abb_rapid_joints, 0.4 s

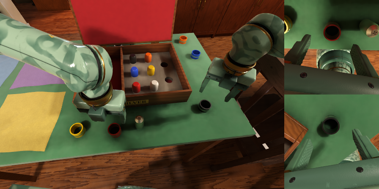R joints 109 49 -102 112 -119 98 -124, 480 -216 104, 1 0 -100, -38 -93 0, 75. L joints 119 35 -111 136 116 -87 125, 350 124 106, 1 0 -100, 1 -100 0, 75. Torso joints 236. Base. Head 6 54. Camera 183 7 480, 58 6 -81, 10 -100 0
T_ROB_R: MoveAbsJ [109.2,48.5,-102.3,112.5,-119.0,97.9,-124.2], vmax, fine, tool0;
T_ROB_R: g_MoveTo 75.0;
T_ROB_L: MoveAbsJ [118.8,35.3,-111.0,136.4,115.9,-86.7,124.6], vmax, fine, tool0;
T_ROB_L: g_MoveTo 75.0;
Set_torso [236.2];
Set_base [0.0,0.0,0.0];
Set_head [5.7,54.5];

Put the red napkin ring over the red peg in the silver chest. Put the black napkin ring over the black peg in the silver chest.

T_ROB_R: MoveAbsJ [104.5,47.5,-103.5,111.5,-121.6,93.7,-121.6], vmax, fine, tool0;
T_ROB_L: MoveAbsJ [113.2,33.7,-113.9,135.9,107.5,-85.0,126.7], vmax, fine, tool0;
